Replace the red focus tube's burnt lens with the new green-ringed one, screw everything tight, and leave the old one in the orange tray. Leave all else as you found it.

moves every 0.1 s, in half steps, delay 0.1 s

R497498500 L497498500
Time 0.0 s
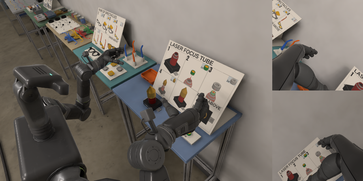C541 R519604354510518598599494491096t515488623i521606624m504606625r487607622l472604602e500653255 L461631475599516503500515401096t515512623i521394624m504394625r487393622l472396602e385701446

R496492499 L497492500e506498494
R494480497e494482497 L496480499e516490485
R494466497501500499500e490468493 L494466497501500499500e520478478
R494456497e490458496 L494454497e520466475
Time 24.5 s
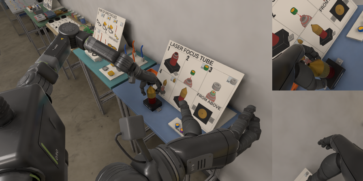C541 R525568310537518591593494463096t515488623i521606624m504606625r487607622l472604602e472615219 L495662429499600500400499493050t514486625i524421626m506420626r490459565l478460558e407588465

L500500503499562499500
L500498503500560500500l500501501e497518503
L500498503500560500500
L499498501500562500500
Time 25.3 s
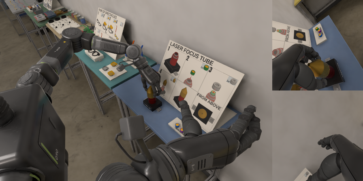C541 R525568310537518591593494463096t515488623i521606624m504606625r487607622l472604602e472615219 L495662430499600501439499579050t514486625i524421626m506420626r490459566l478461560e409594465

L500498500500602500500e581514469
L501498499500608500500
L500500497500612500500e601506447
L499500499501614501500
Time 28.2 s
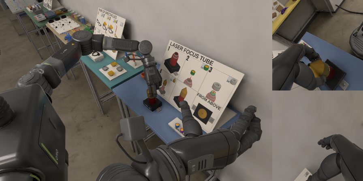C541 R525568310537518591593494463096t515488623i521606624m504606625r487607622l472604602e472615219 L495662429499600500471499596038t515480624i524427626m506426625r490460559l480461554e421597461

Re497498497 L497498503501410499500e437470519
L497498503500420497500r500499498l500499499
L499498501501430499500
L497498500501438499500
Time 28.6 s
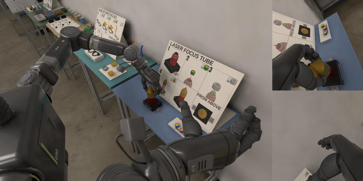C541 R525568310537518591593494463096t515488623i521606624m504606625r487607622l472604602e471615219 L495662430499600500423499563038t516480624i524426626m506426625r490459557l479460552e407592465

L497498500500440500500r499499499l500499499
L497500500500438500500e491504503
L497500500501436501500e496524504
L497498500500432500500
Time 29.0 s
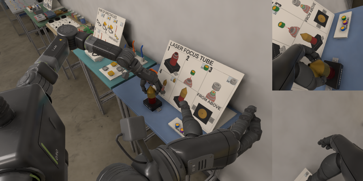C541 R525568310537518591593494463096t515488623i521606624m504606625r487607622l472604602e472615219 L495662429499600500403499522038t516480624i524426625m506427625r490458556l478458551e404590466

L499498501500428500500
L499498501500416500500
L499498501501406501500
L499498501501396501500
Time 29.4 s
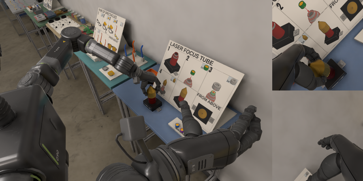C541 R525568310537518591593494463096t515488623i521606624m504606625r487607622l472604602e472615219 L495662430500600499409499460038t517480624i524426625m506427625r490458556l478458551e408593465

L500498500500390500500t499483496r500499500
L499498501500388500500
L499498501501388501500e592506448
L499498501501388501500
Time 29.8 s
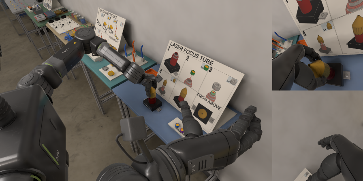C541 R526568310537518591593494463096t515488623i521606624m504606625r487607622l472604602e472615219 L495662430501600499467499406038t515481624i524427625m506427625r490457556l478458551e426594458

L497500500500388503500e570488446
L497500500499388501500e568460441
Re499502499 L497498500500396500500e552460447
L497498500500434500500
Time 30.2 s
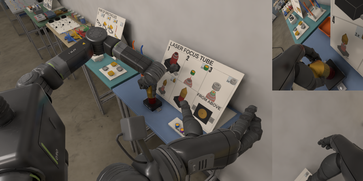C541 R526568310537518591593494463096t515488623i521606624m504606625r487607622l472604602e472615219 L495662430501600500547500412038t514481624i524428625m506427625r490457556l478458551e443591446

L497498500
hold
hold
L497498500500504500500t502487498i499506499m500506498
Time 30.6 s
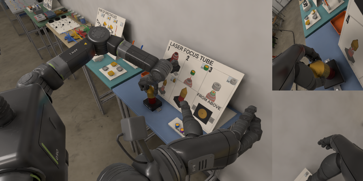C541 R526568310537518591593494463096t515488623i521606624m504606625r487607622l472604602e472615219 L495662430500600500563500423038t514481624i524428625m506427625r490457556l478458551e446589443

L497498500500510500500t500495500i500502500m500502500
L497498500500524500500t500501500i500499500m500499500
L499498501500544500500t499501500i500499500m500499500
L499498501500574500500t499502500i500498500m500498500e471476522
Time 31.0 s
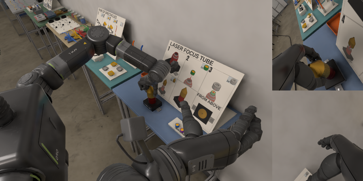C541 R526568310537518591593494463096t515488623i521606624m504606625r487607622l472604602e472615219 L495662429500600500552500415041t515482625i524426626m506426626r490457556l478458551e445589444

L499498501499598499500t499502500i500498500m500498500
L497498503500608500500t499504500i500495500m500495500r500501501l500501501
L499496501500610500500t500503500r500500503e431484550
L497498500499612499500r500501504l501502505
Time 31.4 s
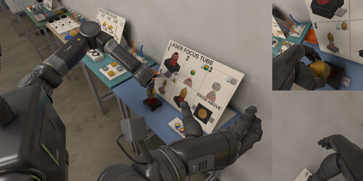C541 R526568310537518591593494464096t515488623i521606624m504606625r487607622l472604602e472615219 L495662430500600500483500402048t514485625i524423626m506422626r490458557l478459551e436585450

L497498500499610499500t501500500m501499500r500503505l501501504
L496500501499610499500r500502506l501502504
L499498501499608499500l500501504
L500498503500596497500r500499503l500500504
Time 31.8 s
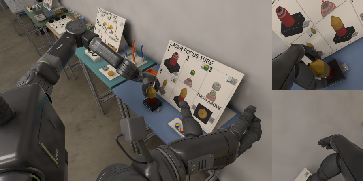C541 R525568310537518591593494464096t515488623i521606624m504606625r487607622l472604602e472615219 L495662429499600499415499447050t515486625i524421626m506421626r490460563l479461556e418585461

L500498503499584499500r500500502
L500498503499576499500
L501498501499568499500
L501498501499560499500
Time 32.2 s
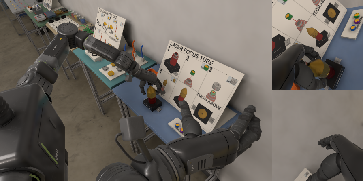C541 R525568310537518591593494463096t515488623i521606624m504606625r487607622l472604602e472615219 L495662429499600500400499501050t515486625i524421626m507421626r490460566l478461559e405588465

L501498501500560500500
L500498503500562500500
L501498501500564500500
L499498499500566500500
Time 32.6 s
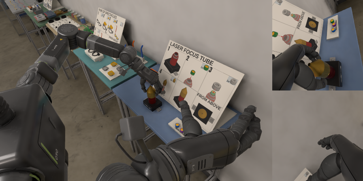C541 R525568310537518591593494463096t515488623i521606624m504606625r487607622l472604602e472615219 L495662430499600500413499550050t515486625i524421626m507421626r490460566l478461560e405589465

L499498499499568499500
L499498499499580499500
L499498499500594500500e568518479
L500498497500606500500
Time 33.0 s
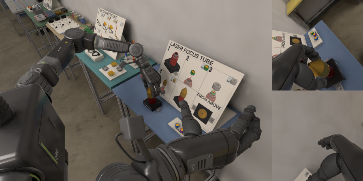C541 R525568310537518591593494463096t515488623i521606624m504606625r487607622l472604602e472615219 L495662430500600500453500588050t515486625i524421626m507421626r490460566l478461560e411595464

L501498499500610500500e594512457
L499500499500610500500
L499498499501612499500e596502441
L497498500503614500500
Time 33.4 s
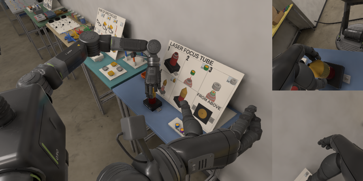C541 R526568310537518591593494463096t515488623i521606624m504606625r487607622l472604602e472615219 L495662430500600499532501595050t515486625i524421626m507421626r490460566l478461560e430598456

L497498500503612500500e572492439
L497500500503612500500
L499498501504608499500
L497498503504576501500
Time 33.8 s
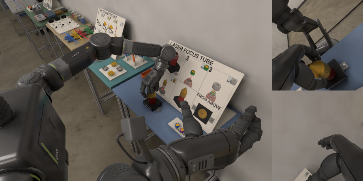C541 R526568310537518591593494463096t515488623i521606624m504606625r487607622l472604602e472615219 L495662429501600499587500550050t515486625i524421626m507421626r490460566l478461560e445597445

L499496504504532501500
hold
hold
hold
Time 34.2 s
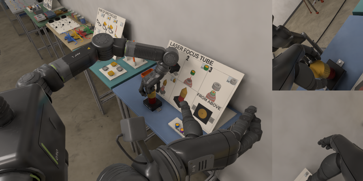C541 R526568310537518591593494463096t515488623i521606624m504606625r487607622l472604602e472615219 L495662429500600500598500518050t515486625i524421626m507421626r490460566l478461560e448596441

hold
L500498500500498500500t500495500i500505500m500505500
L499498499500496500500m500506500
L497498500500492500500t500495500i500506500m500506500
L497498503500486497500t500495500i500506500m500506500
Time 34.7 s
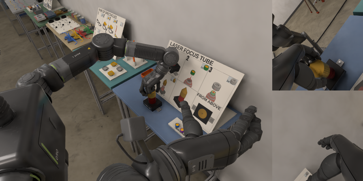C541 R526568310537518591593494463096t515488623i521606624m504606625r487607622l472604602e472615219 L495662429500600500598500519043t515483625i524424626m507424626r490460566l478461560e448596441

L499498501500476497500t500499500i499501500m500501500e493494507
L499500501500462500500t501493499i499503499m500504498l500500499
L499500501500432500500t502486497i499506498m499507497r500500497l500500497
L499500501500404500500t502482496i499509498m499510497l501500497e458510540
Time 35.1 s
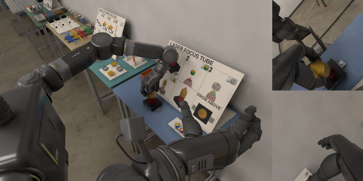C541 R525568310537518591593494463096t515488623i521606624m504606625r487607622l472604602e472615219 L495662429500600501593499537041t514482625i524426626m507426626r490460566l478461559e447596443

L497498503500392500500r500500497
L496498501499390499500i499510498r500500497l501499498e427498559
L496498501499388499500l501499498
L499498501499388499500r500500497l500500498e410492556
